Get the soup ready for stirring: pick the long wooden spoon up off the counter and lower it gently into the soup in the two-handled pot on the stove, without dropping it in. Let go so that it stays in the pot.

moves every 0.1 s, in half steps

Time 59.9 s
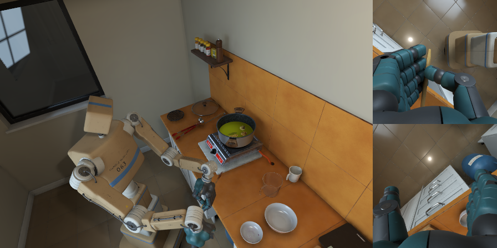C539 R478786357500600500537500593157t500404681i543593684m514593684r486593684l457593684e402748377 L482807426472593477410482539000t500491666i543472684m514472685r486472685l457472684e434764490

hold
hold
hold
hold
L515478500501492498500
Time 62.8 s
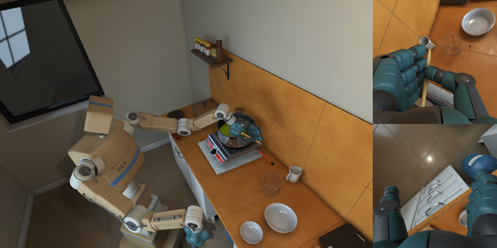C539 R478786357500600500537500593157t500404681i543593684m514593684r486593684l457593684e402749377 L571737482565571473433535434000t500492666i543472684m514472684r486472684l457472684e463733527

L550486589485484479500
L549490591483482479500
L549494591481482478500
L548500588481482480500
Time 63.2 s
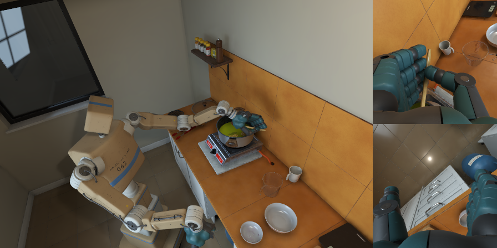C539 R478786357500600500537500593157t500404681i543593684m514593684r486593684l457593684e402749377 L583736502578557473448535422000t500492666i543472684m514472684r486472684l457472684e460735541

L546504588480480482500
L542508580480480484500
L536512570481482486500
L529514558482484489500
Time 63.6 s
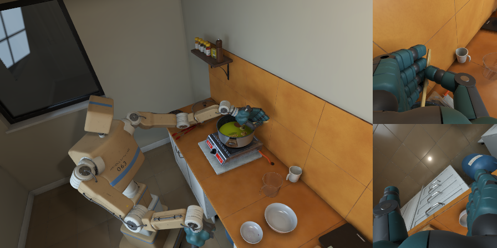C539 R478786357500600500537501593157t500404681i543593684m514593684r486593684l457593684e402749377 L594738520587544477463527411000t500492666i543472684m514472684r486472684l457472684e458736549

L521514545486486492500
L514510533489490495500
L508506523491492495500
L501502511
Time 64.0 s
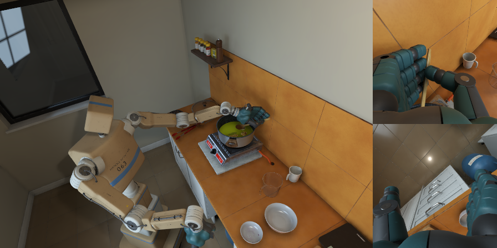C539 R478786357500600500537501593157t500404681i543593684m514593684r486593684l457593684e402749377 L598741527590539479470520407000t500492666i543472684m514472684r486472684l457472684e458737551

hold
hold
hold
L492498498
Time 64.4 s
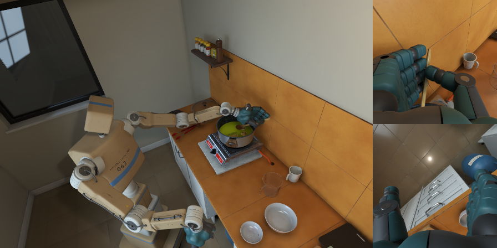C539 R478786357500600500537501593157t500404681i543593684m514593684r486593684l457593684e402749377 L598741527590539480470520407000t500492666i543472684m514472684r486472684l457472684e457737551

L492502500
L490506499499500502500
L490506499
L490504499
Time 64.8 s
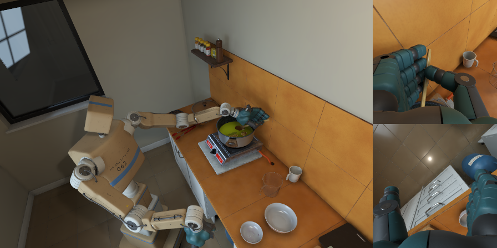C539 R478786357500600500537501593157t500404681i543593684m514593684r486593684l457593684e402749377 L597744527590540480470520407000t500492666i543472684m514472684r486472684l457472684e457738552

L492504500
L492504498
L490504497
L490504499
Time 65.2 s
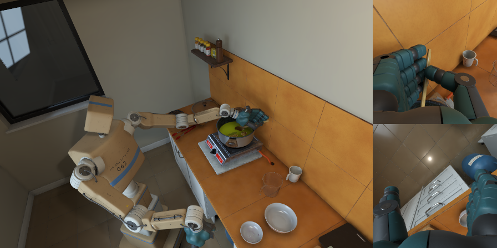C539 R478786357500600500537501593157t500404681i543593684m514593684r486593684l457593684e402748377 L596746527590539480470520407000t500492666i543472684m514472684r486472684l457472684e456740552

L491506502
L492506500
L492506498
L494504498
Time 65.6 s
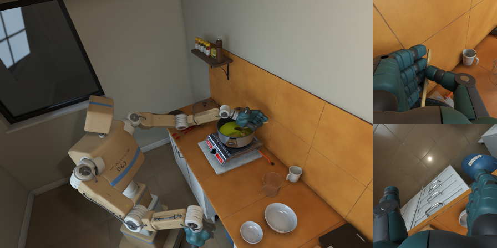C539 R478786357500600500537501593157t500404681i543593684m514593684r486593684l457593684e402748377 L596748527590540480470520407000t500492666i543472684m514472684r486472684l457472684e455741552

L494504498
L494504498
L494506498
L494506498
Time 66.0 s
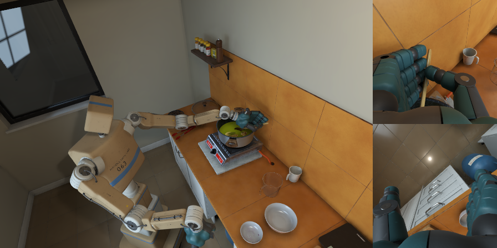C539 R478786357500600500537501593157t500404681i543593684m514593684r486593684l457593684e402748377 L596750527590540480470520407000t500492666i543472684m514472684r486472684l457472684e455742552

L494508500
L494506500
L494506498
L494504498i500503499m500503499r500503499l500503499
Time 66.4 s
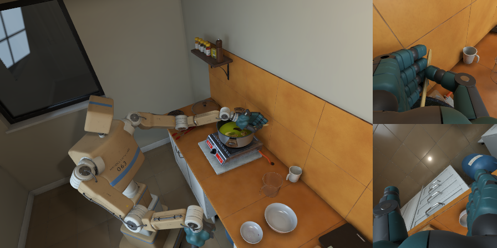C539 R478786357500600500537501593157t500404681i543593684m514593684r486593684l457593684e402748377 L596753527589540479470520407000t500492666i543473684m514473684r486473684l457473684e455743552

L494504498i500505498m500505498r500505498l500504498
L494504498i500506497m500506497r500507497l500506497
L492502500i500510496m500510496r500510496l500510496
L492498500i500513496m500513496r500513496l500513496
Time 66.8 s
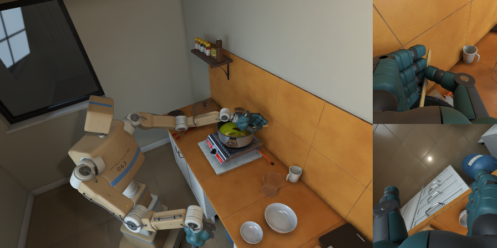C539 R478786357500600500537501593157t500404681i543593684m514593684r486593684l457593684e402748377 L596755527589540480470520407000t500491666i543471684m514471684r486471684l457471684e454744552

Li500515496m500515496r500515496l500515496
hold
hold
hold
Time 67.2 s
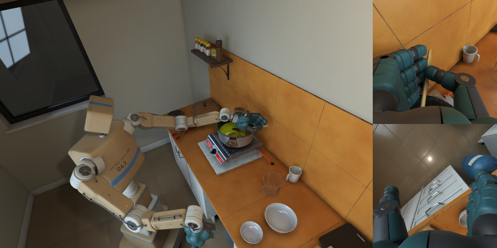C539 R478786357500600500537501593157t500404681i543593684m514593684r486593684l457593684e402748377 L596755527589540480470520407000t500492666i543473684m514473684r486473684l457473684e454744552

hold
hold
hold
hold
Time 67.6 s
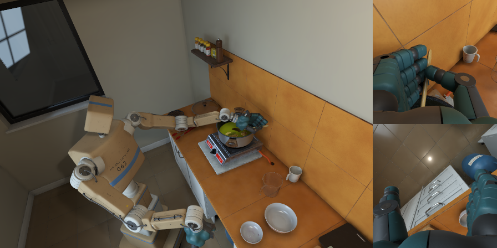C539 R478786357500600500537501593157t500404681i543593684m514593684r486593684l457593684e402748377 L596755527589540480470520407000t500492666i543473684m514473684r486473684l457473684e454744552

L494492500499500498500
L495488503497500497500
L495486505495502496500
L493486504495502495500
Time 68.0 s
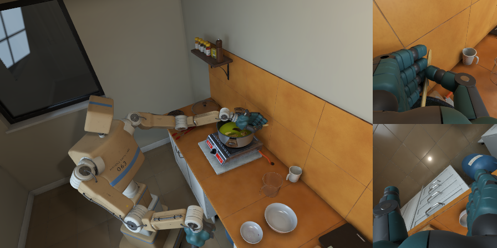C539 R478786357500600500537501593157t500404681i543593684m514593684r486593684l457593684e402748377 L596753528590537478469518406000t500492666i543473684m514473684r486473684l457473684e454744553

L493488504495500495500i500502500m500502500r500502500l500502500
L493488502495500495500i500503500m500503500r500503500l500503500
L493490502496502493500i500505499m500505499r500505499l500505499
L493492502494502492500i500508497m500509497r500509497l500508497
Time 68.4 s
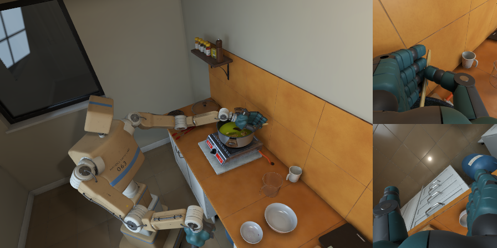C539 R478786357500600500537500593157t500404681i543593684m514593684r486593684l457593684e402748377 L596752529592532476469516406000t500490666i543471685m514471685r486471685l457471685e453745555

L493492502494500492500i500511496m500511496r500511496l500511496
L491492502496500493500i500512496m500512496r500513496l500512496
L492494500495502495500
L494492500495500495500
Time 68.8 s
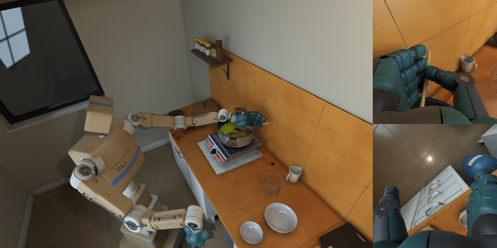C539 R478786357500600500537501593157t500404681i543593684m514593684r486593684l457593684e402748377 L596751529593526474469514406000t500491666i543472684m514472684r486472684l457472684e451747556

L494492500495500495500
Li500504499m500504499r500504499l500504499
Li500506498m500506498r500506498l500506498
Li500508498m500508498r500508498l500508498
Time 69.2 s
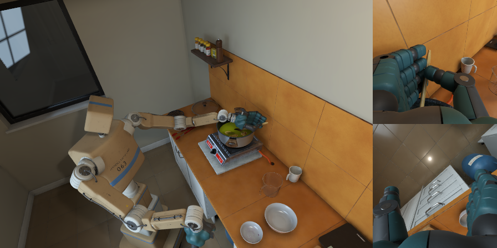C539 R478786357500600500537501593157t500404681i543593684m514593684r486593684l457593684e402748377 L596751529593524473470513406000t500490666i543471684m514471684r486471684l457472684e451747557

Li500511497m500511497r500511497l500510497
Li500513496m500513496r500513496l500513496
Li500515495m500515495r500515495l500515495
hold
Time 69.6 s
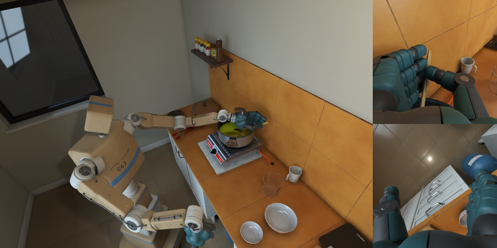C539 R478786357500600500537501593157t500404681i543593684m514593684r486593684l457593684e402748377 L596751529593524473470513406000t500491666i543473684m514473684r486473684l457473684e451747557

L493494496
L490492493
Li500502500m500502500r500502500l500502500
Li500503499m500503499r500503499l500503499
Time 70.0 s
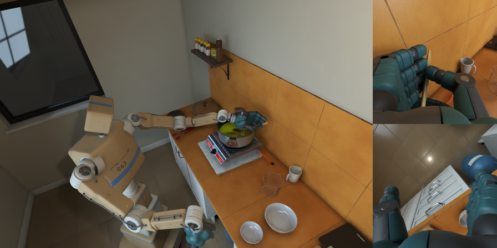C539 R478786357500600500537501593157t500404681i543593684m514593684r486593684l457593684e402748377 L595751529593524473470513406000t500491666i543472684m514472684r486472684l457472684e451748557

Li500505499m500505499r500505499l500504499
Li500508498m500508498r500508498l500507498
Li500511497m500511497r500511497l500511497
Li500513496m500514496r500514496l500513496
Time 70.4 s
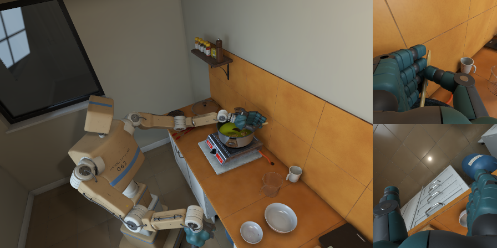C539 R478786357500600500537501593157t500404681i543593684m514593684r486593684l457593684e402748377 L595751529593524473470513406000t500490666i543472684m514472684r486472684l457472684e451748557

hold
Li500503499m500503499r500503499l500503499
Li500504498m500504498r500504498l500504498
Li500506498m500506498r500506498l500506498
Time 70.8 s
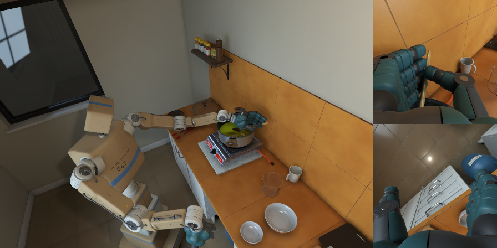C539 R478786357500600500537501593157t500404681i543593684m514593684r486593684l457593684e402748377 L595751529593524473470513406000t500490666i543471684m514471684r486471684l457471684e451748557

L494494498i500509497m500509497r500510497l500509497
L498492499500502500500i500512496m500512496r500513496l500512496
L502490501498502499500i500515496m500515496r500515496l500515496
L502488501498502501500
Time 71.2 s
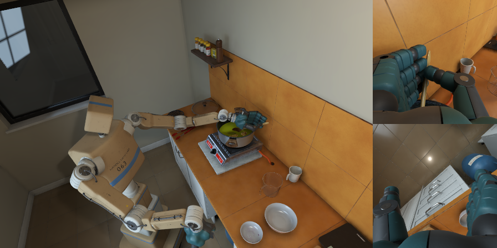C539 R478786357500600500537501593157t500404681i543593684m514593684r486593684l457593684e402748377 L596751529593524472469512406000t500491666i543473684m514473684r486473684l457473684e451747556

L502488501498504501500
L502488501496504499500i500502499m500502499r500503499l500502499
L502492501496504499500i500503499m500503499r500503499l500503499
L504490501496502499500i500504499m500504499r500504499
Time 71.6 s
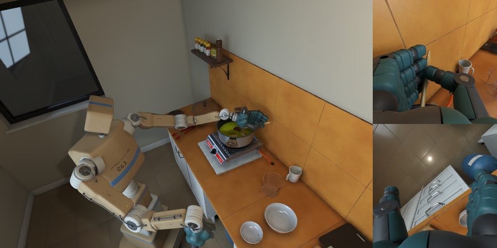C539 R478786357500600500537501593157t500404681i543593684m514593684r486593684l457593684e402748377 L599750529592523468465509407000t500490666i543472684m514472684r486472684l457472684e453743555

L500492500497502497500i500507498m500507498r500507498l500507498
L492496500495502496500i500510497m500510497r500510497l500509497
L487496501495502496500i500512497m500512497r500512497l500512497
L487496503495502495500
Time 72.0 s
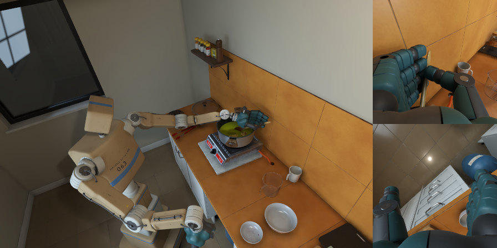C539 R478786357500600500537501593157t500404681i543593684m514593684r486593684l457593684e402749377 L599750530592519466464507407000t500491666i543473684m514473684r486473684l457473684e454743555

L487496503
L487496501497500497500i500503499m500503499r500503499l500503499
Li500504499m500504499r500504499l500504499
Li500505498m500505498r500506498l500505498
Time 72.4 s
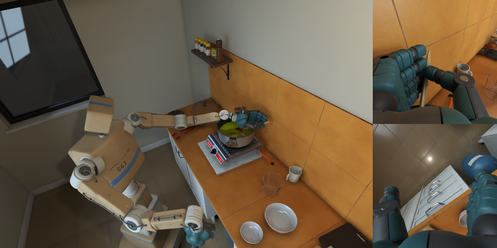C539 R478786357500600500537501593157t500404681i543593684m514593684r486593684l457593684e402748377 L598750531592517465464505407000t500490666i543472684m514472684r486472684l457472684e453744556

Li500508497m500508497r500508497l500508497
Li500510496m500510496r500511496l500510496
Lt500498499i500504498m500504498r500504498l500504498
Lt500499500i500486502m500486502r500486502l500486502
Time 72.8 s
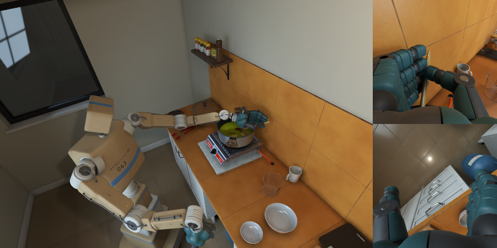C539 R478786357500600500537501593157t500404681i543593684m514593684r486593684l457593684e402748377 L598750531592517465464505407000t500491666i543472684m514472684r486472684l457472684e453744556

Lt500499500i500484503m500484503r500484503l500484503
Li500483502m500483502r500483502l500483502
Lt500501500i500483501m500483501r500483501l500483501
L490494497i500483500m500483500r500483500l500483500
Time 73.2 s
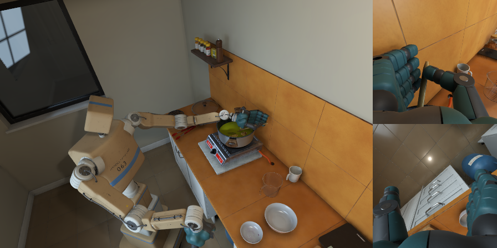C539 R478786357500600500537501593157t500404681i543593684m514593684r486593684l457593684e402748377 L598750530592517465464505407013t500490666i543451686m514451686r486451686l457451686e453744556

Li500485499m500485499r500485499l500485499
Li500487498m500487498r500487498l500487498
Li500488498m500488498r500488498l500488498
Li500491498m500491498r500491498l500491498
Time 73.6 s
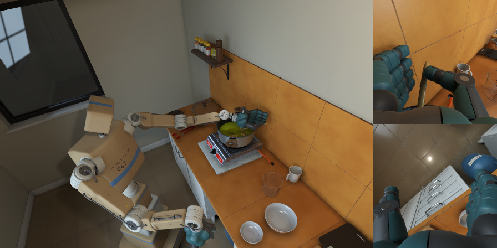C539 R478786357500600500537501593157t500404681i543593684m514593684r486593684l457593684e402748377 L598750531592517465464505407030t500491666i543435684m514435684r486435684l457435684e453744556

hold
hold
L483488501
L474480505
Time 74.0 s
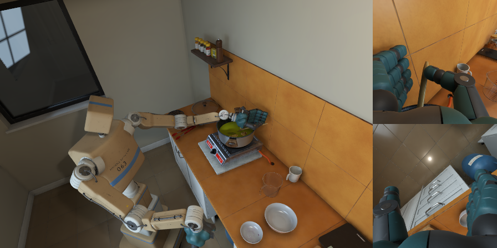C539 R478786357500600500537500593157t500404681i543593684m514593684r486593684l457593684e402748377 L597749531592517465464505407033t500491666i543432684m514432684r486432684l457432684e452744557

L463472513
L454468514499502502500
L439462510502504507500
L427458500504506514500
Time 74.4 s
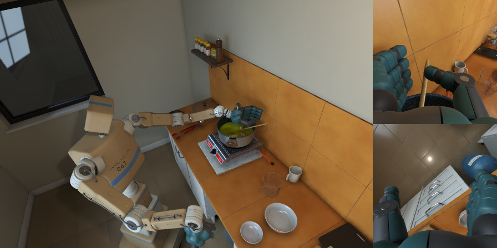C539 R478786358500600500537500593157t500404681i543593684m514593684r486593684l457593684e402748377 L587743534591521464462505407034t500491666i543432684m514432683r486432683l457432683e446747567

L416458489507508521500
L411460477509510527500
L408462472510512530500
L408462472510512530500
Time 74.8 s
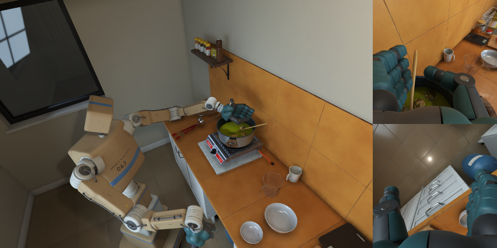C539 R478786357500600500537500593157t500404681i543593684m514593684r486593684l457593684e402748377 L568736529583540461456502410034t500491666i543432683m514432683r486432683l457432683e441742579

L413466476510512530500
L419466477508512529500
L427468479508512525500
L436472482507512521500
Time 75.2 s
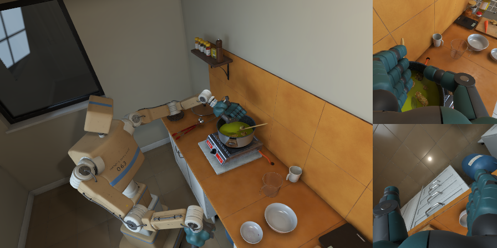C539 R478786357500600500537501593157t500404681i543593684m514593684r486593684l457593684e402748377 L552730524570558459450499413034t500491666i543432683m514432683r486432683l457432683e440732585

L448478485505508518500
L460480489504506514500
L476486491
hold
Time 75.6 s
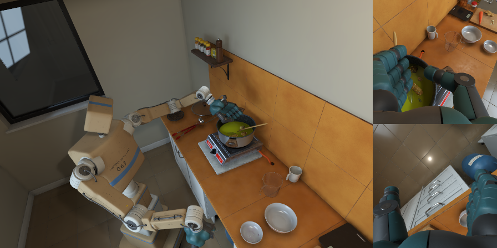C539 R478786357500600500537501593157t500404681i543593684m514593684r486593684l457593684e402748377 L545728522564564458448497415034t500491666i543432683m514432683r486432683l457432683e441728586

L496496501499502502500
L496496501
hold
hold
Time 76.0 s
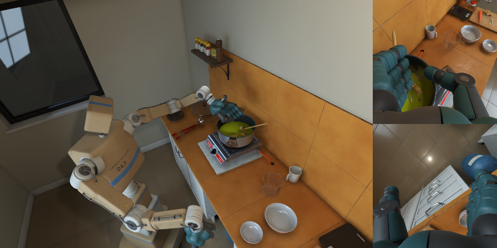C539 R478786357500600500537501593157t500404681i543593684m514593684r486593684l457593684e402748377 L546728523563564457447496415034t500491666i543432683m514432683r486432683l457432683e441728586

hold
hold
hold
hold
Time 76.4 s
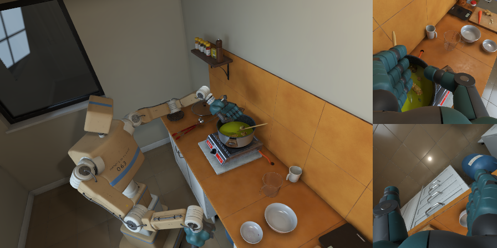C539 R478786357500600500537501593157t500404681i543593684m514593684r486593684l457593684e402748377 L545728522563564457447496415034t500491666i543432683m514432683r486432683l457432683e441728586

hold
hold
hold
hold
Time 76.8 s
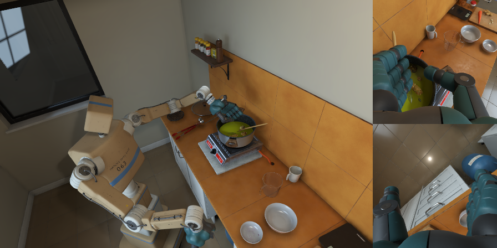C539 R478786357500600500537501593157t500404681i543593684m514593684r486593684l457593684e402748377 L545728522563564457447496415034t500491666i543432683m514432683r486432683l457432683e441728586

hold
hold
hold
hold
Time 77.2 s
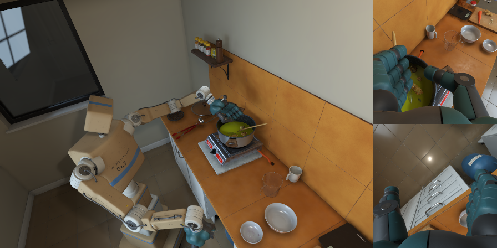C539 R478786357500600500537501593157t500404681i543593684m514593684r486593684l457593684e402748377 L545728522563564457447496415034t500491666i543432683m514432683r486432683l457432683e441728586

done
